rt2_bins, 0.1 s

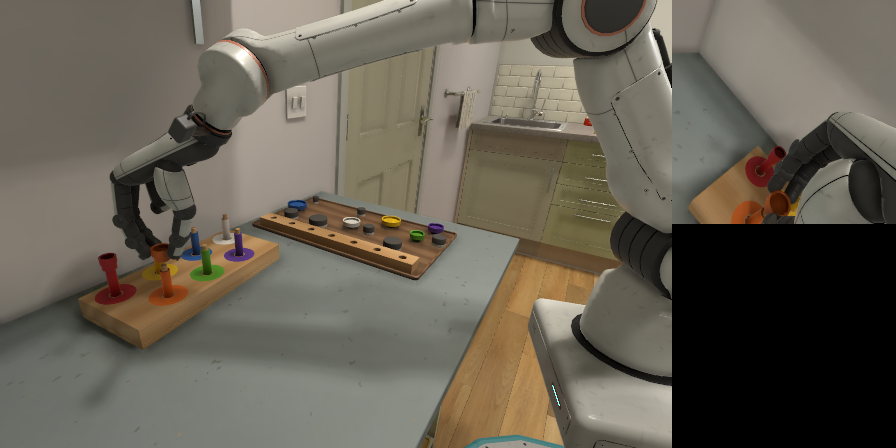R 797 163 984, 4 0 -100, 100 5 4, 21, tips 21 44 176, 34 87 178, 9 87 178, -14 61 79, -31 59 72. Base. Camera 405 593 1248, 24 -89 -39, -96 -27 3

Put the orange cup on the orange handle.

0 129 127 125 128 128 128 243 128 128 128 128 128 128 128 128 128 128 128 128 128 128 128 128 128 128
